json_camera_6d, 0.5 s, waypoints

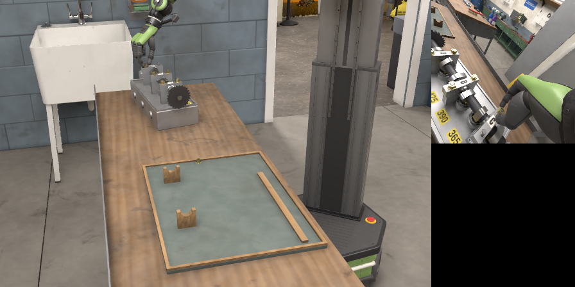R -265 -307 1920, 1 91 42, -72 30 -63, 8, tips 16 31 124, 17 63 126, 7 45 70, -10 42 62. Base. Camera 1562, -1 -90 -43
{"arm": {"position": [-0.265, -0.307, 1.920], "rotation": [0.693, 0.294, -0.658, -0.720, 0.299, -0.626], "gripper": 0.008, "thumb": [0.016, 0.031, 0.124], "index": [0.017, 0.063, 0.126], "middle": [0.007, 0.045, 0.070], "ring": [-0.010, 0.042, 0.062]}, "base": [0.000, 0.000, 0.000]}

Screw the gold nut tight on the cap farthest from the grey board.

{"arm": {"position": [-0.265, -0.307, 1.920], "rotation": [0.693, 0.295, -0.658, -0.721, 0.299, -0.625], "gripper": 0.000, "thumb": [0.010, 0.044, 0.123], "index": [0.023, 0.050, 0.124], "middle": [0.007, 0.045, 0.069], "ring": [-0.010, 0.042, 0.062]}, "base": [0.000, 0.000, 0.000]}
